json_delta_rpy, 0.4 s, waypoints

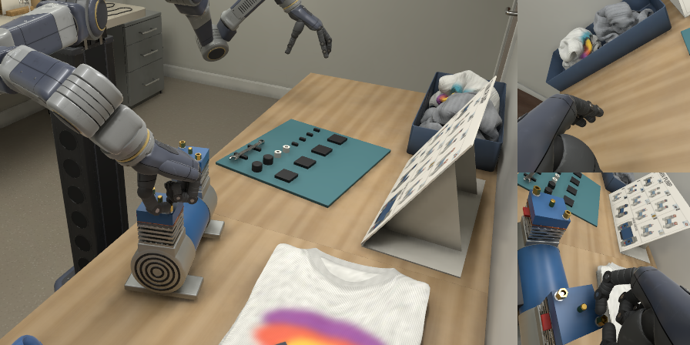R 480 -499 977, 0 0 -100, 50 86 0, 0, tips 9 37 106, 27 54 107, 6 44 68, -10 41 61, -22 40 55. L 374 447 975, 0 0 -100, -97 -26 0, 96, tips 15 12 123, 21 -106 124, 4 -106 125, -13 -107 122, -28 -104 102. Base. Camera 858 -1070 1425, -33 81 -49, 91 40 5

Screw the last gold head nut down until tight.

{"right": {"position": {"x": 0.5, "y": 0.5, "z": 0.2}, "rotation": {"roll": -0.2, "pitch": -0.1, "yaw": 0.5}, "grip": 0.01, "thumb": {"thumb_x": 6.0, "thumb_y": 5.0, "thumb_z": -2.0}, "index": {"index_x": -5.1, "index_y": -5.9, "index_z": -2.7}, "middle": {"middle_x": 0.0, "middle_y": 0.0, "middle_z": 0.2}, "ring": {"ring_x": 0.0, "ring_y": 0.0, "ring_z": 1.3}, "little": {"little_x": 1.0, "little_y": 0.0, "little_z": 1.0}}, "left": {"position": {"x": 0.0, "y": 0.1, "z": 0.0}, "rotation": {"roll": 0.0, "pitch": -0.1, "yaw": -0.5}}, "base": {"forward": 0.0, "left": 0.2, "turn_left": 0.0}}
